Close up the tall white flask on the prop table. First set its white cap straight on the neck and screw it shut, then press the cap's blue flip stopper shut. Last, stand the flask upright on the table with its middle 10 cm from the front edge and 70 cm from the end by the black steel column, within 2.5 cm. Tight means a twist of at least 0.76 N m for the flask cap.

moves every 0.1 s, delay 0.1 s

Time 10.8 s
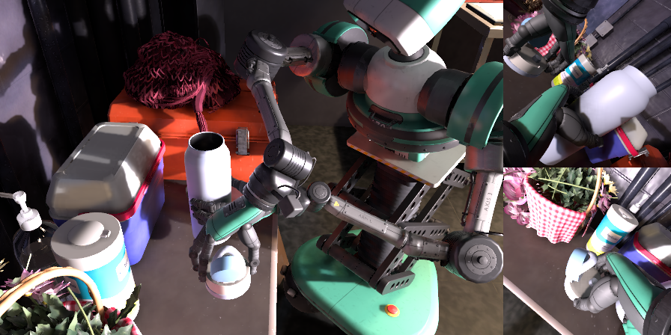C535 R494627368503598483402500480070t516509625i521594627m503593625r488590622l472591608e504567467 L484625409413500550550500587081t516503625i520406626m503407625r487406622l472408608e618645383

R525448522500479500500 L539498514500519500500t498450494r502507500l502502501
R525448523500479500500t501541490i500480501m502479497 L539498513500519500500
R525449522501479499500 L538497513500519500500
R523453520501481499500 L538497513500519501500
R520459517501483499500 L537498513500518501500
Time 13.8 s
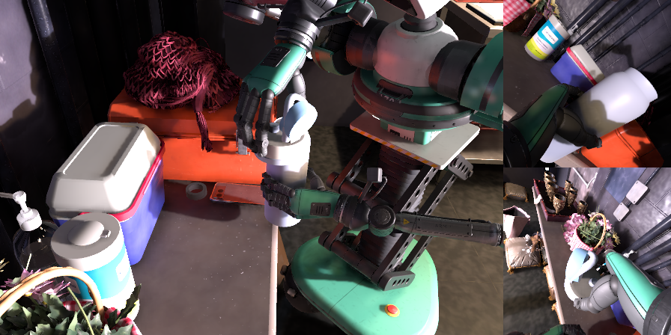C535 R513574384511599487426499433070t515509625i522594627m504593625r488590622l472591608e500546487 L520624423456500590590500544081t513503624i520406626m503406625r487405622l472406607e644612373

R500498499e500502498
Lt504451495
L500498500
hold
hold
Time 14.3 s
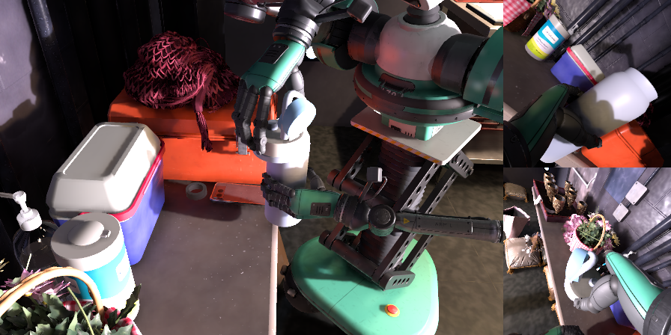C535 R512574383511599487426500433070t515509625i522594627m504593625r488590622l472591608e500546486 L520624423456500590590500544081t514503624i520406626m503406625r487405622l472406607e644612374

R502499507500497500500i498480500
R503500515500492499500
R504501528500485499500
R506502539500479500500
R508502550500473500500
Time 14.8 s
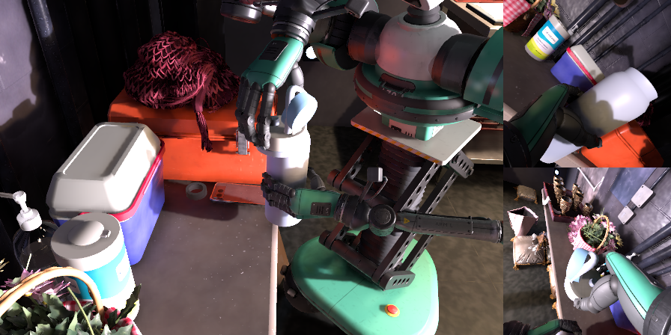C535 R514575391514598489437500422070t515509625i521594626m504593625r488590622l472591608e494550497 L520624423456500590590500544081t514503624i520406626m503406625r487405622l472406607e644612374

R510502556500468500500 Lt505451495l499502501
R510503556500467500500
R510505552500469499500
R508508540500474499500
R506510528500480499500
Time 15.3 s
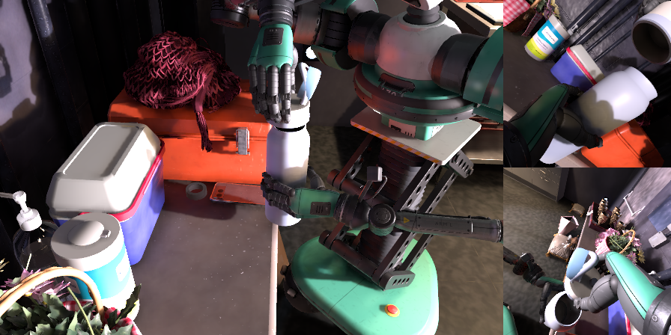C535 R519577419517598497486499401070t515509625i521594626m504593625r488590622l472591608e488561521 L520624423456500590590500544081t515503625i520406626m503406625r487405622l471406608e644612374

R503509514501488500500
R501507506501494500500
R501504501
hold
hold
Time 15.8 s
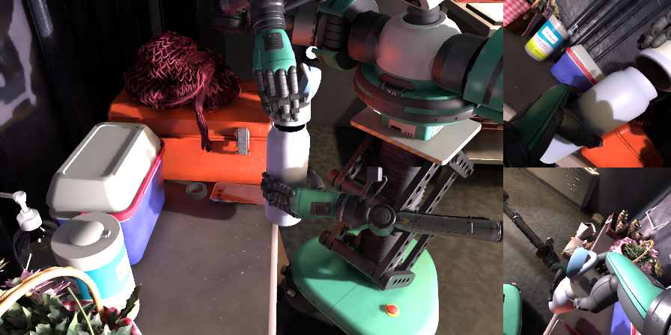C535 R520581424518598500502500400070t515509625i521594626m504593625r488590622l472591608e488564524 L520624423456500590590500544081t515503625i520406626m503406625r487405622l471406608e644612374

Lt503451495l501502501
hold
R501500501501499501500
R501500502
R501500502502500502500
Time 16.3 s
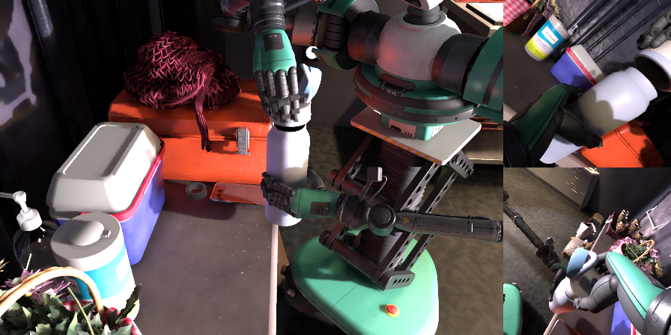C535 R520581424517599501502501400070t515509625i521594626m504593625r488590622l472591608e488563524 L520624423456500590590500544081t515503625i520406626m503406625r487405622l472406608e644612374

R501500502502500503500 Lr500507501l500501500
R501501501502500502500
R501502501501500501500
R501503501
R501504501
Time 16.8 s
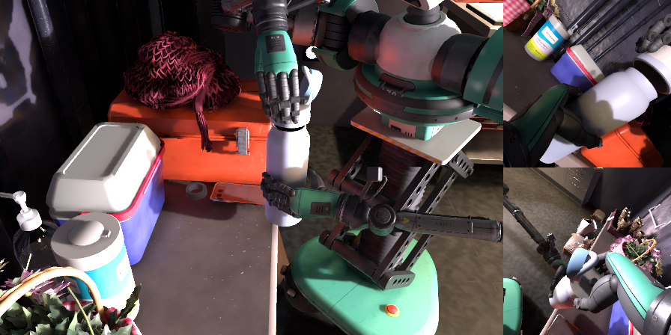C535 R520582425514599504502504400070t515509625i521594626m504593625r488590622l472591608e488563523 L520624423456500590590500544081t514503625i520406626m503406625r487405622l472407607e644612374

R501504501
R501504501
R501504501
R500505501
R500504501e501497502
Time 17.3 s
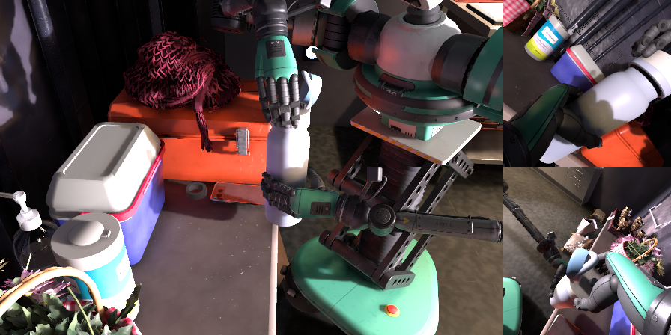C535 R520585425514599504502504400070t515509625i521594626m504593625r488590622l472591608e488564524 L520624423456500590590500544081t514503624i520406626m503406625r487405622l472407607e644612374

R501504500e500499503
R501504500
R500505501
R500504501
R501504501
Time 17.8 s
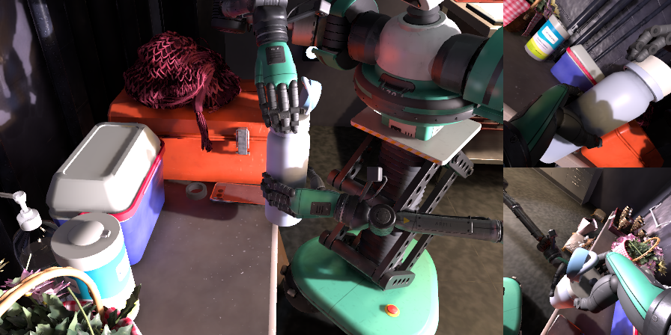C535 R520588425514599504502504400069t515509625i521594626m504593625r488590622l472591608e488564525 L520624423456500590590500544081t514503625i520406626m503406625r487405622l472407607e644612374

R501504500
R501505500
R501506501
R500498501 L500498500500500500500
R500497501
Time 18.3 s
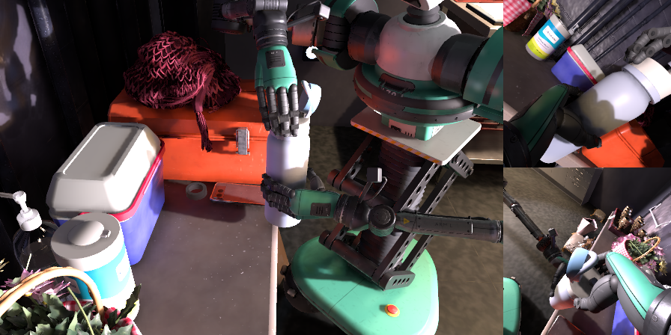C535 R520589425514599503502503400069t515509625i521594626m504592625r488590622l472591608e488565525 L520625423456500590590499544081t513502624i519406625m503406625r486405622l472407607e644612374

Lt506452495i501526500m502514499r501506500
L501499500
hold
hold
hold
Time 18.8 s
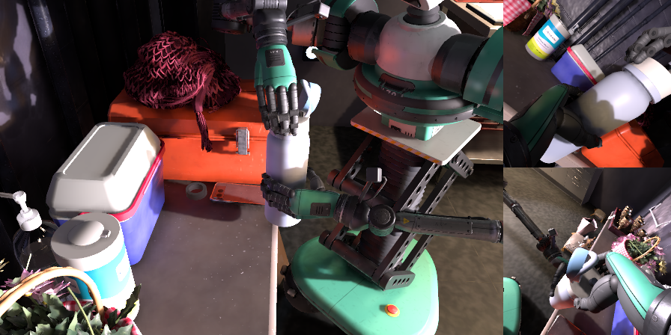C535 R520589425514599503502503400069t515509625i521594626m504592625r488590622l472591608e488565525 L520624423456500590590499544081t514503624i520406626m504406625r487405622l472407607e644612374

Le499495497
Le497490493
Le496487492
Le495487492
Le495486492
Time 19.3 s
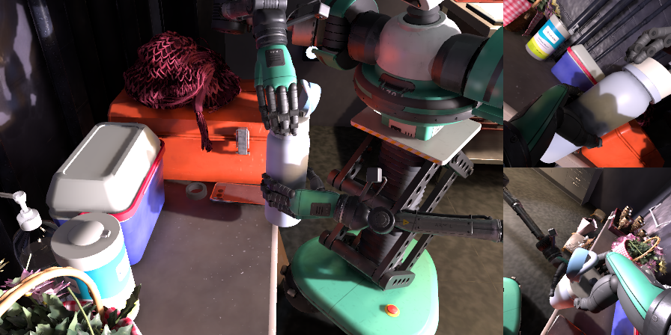C535 R520589425514599503502503400069t515509625i521594626m504592625r488590622l472591608e488565525 L520625423456500590590499544081t514503624i520406626m504406625r487405622l472407607e642608371

R501500501 Lt506452495r501507500l499501501e494486491
Le494485491
L500498499500499500500e493484492
Le492482492
Le490480492
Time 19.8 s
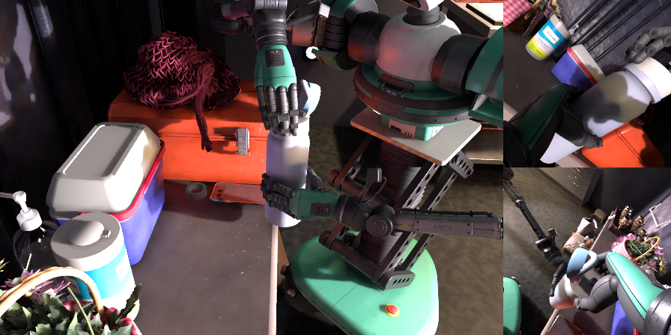C535 R520589425514599503502503400069t515509625i521594626m504593625r488590622l472591608e488565525 L520625423456500590590499544081t515503625i520406626m504406625r487405622l471406608e639600367

Le489479492
L500498499e488478492
R501500501501505501500 L501499499500499500500e492484494
R501501501501513501500 L501498499500498500500e500497499
R502501501501524501500 L501497500500496499500e507507503
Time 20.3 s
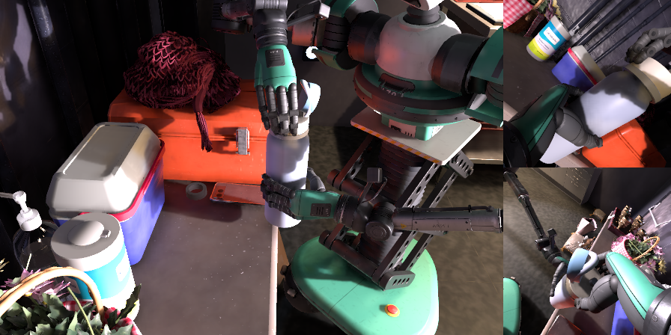C535 R520589425514599503497503400069t514509625i521594626m504593625r488590622l472591608e488564525 L520625423455500589589500545081t515503625i520406626m504406625r487405622l471406608e635593364

R503500502501535501500 L501497500500494500500
R504501502501541501500 L501497501500493500500
R503501502501543501500t505540490i498479501m501478497 L501497500500492500500
R503501501501544501500 L501497500500492500500
R504501500501544501500 L501497500500492500500
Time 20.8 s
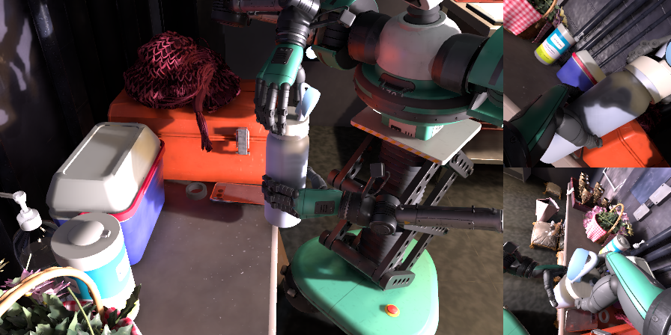C535 R521589425512599494437503423069t514510625i521594626m504593625r488590622l472591608e489556519 L520625423445501584584500555081t514503624i520406626m504406625r487405622l471406608e640600367

R504501500502544500500e509478460 L501498500500493500500e504506503
R504501500502544500500e515468461 L501498500500493500500e506509504
R504501499501543501500e523456466 L501498500500492500500
R504501499501543501500e531450469 L502498501500492499500m500513499r500507501l501501500
R504500500501544500500e538450471 L501497501500493499500
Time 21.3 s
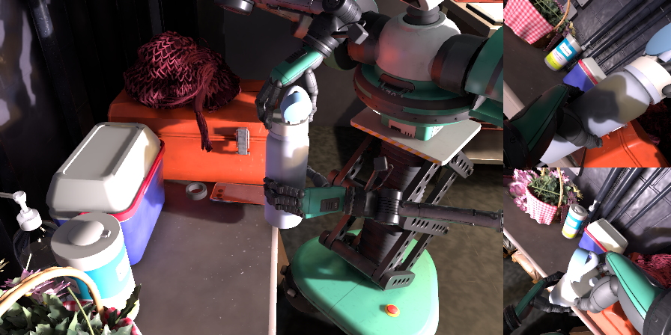C535 R521590424503599488401501490069t515510625i521595626m504593625r488590622l472591608e498538500 L520625423435501576576500565081t514503624i520406626m504406625r487405622l471406608e643604369

R503501500501544500500e543455472 L501498501500493500500
R502501499501544500500e543465472 L501498501500493500500r500506500l501503501
R501500498501544500500e533482472 L501498501501493499500
R501500498501543501500 L501498501501493499500
R501501499500543501500 L500498501501493499500
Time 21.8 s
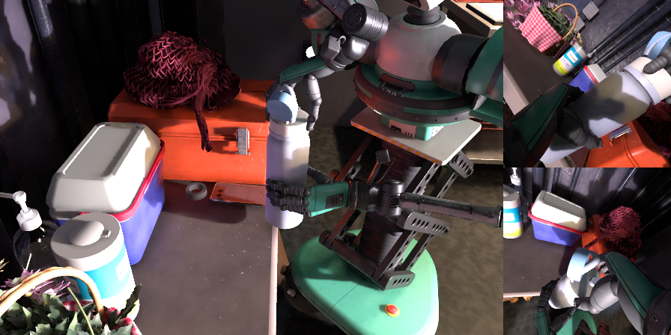C535 R522590424493599492424500564069t516510625i521595626m504593625r488590622l472591608e516524486 L521624423426501567567500574081t514503624i520407626m503407625r487406622l472406607e642605369

R500501499500543501500 L500498501501493499500
R500500499500543501500e507508481 L501498501500493500500
R500500499500543500500 L501499501500493500500
R500500499500543501500 L501498501501493499500t508450495l500502501
R499501500500543501500e499509492 L501499502501492499500
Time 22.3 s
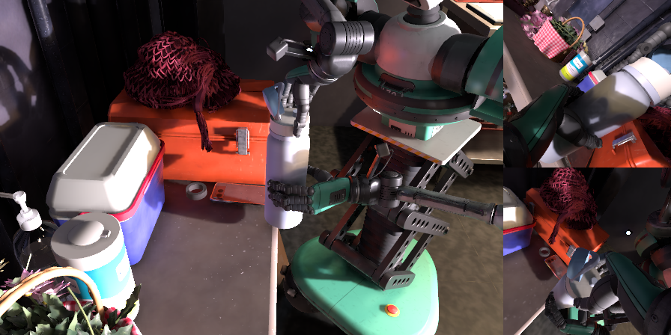C535 R521590423488599500492499600069t516509625i521594626m504592625r488590622l472591608e519529477 L520624423418501557557501582081t514503624i520407626m503407625r487406622l472406608e640607371

R498500500500543501500t501541491m501479498 L501498502501492499500
R498500500500543501500 L501499501501493499500
R498499501500543501500 L501498501501493499500
R499500501500543501500e482507512 L501498502501493499500
R499500501500543500500e476510519 L501498502500493499500
